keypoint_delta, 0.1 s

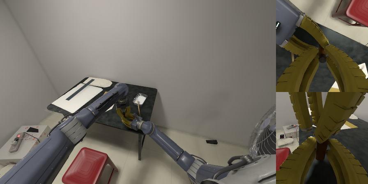R -109 700 565, -81 18 56, 57 0 82, 23. L -106 648 550, 0 100 0, -97 0 -24, 14. Camera 768, 0 62 79, 100 0 0

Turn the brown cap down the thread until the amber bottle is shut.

R500499500512500516489500483 L495502499513500511487500489
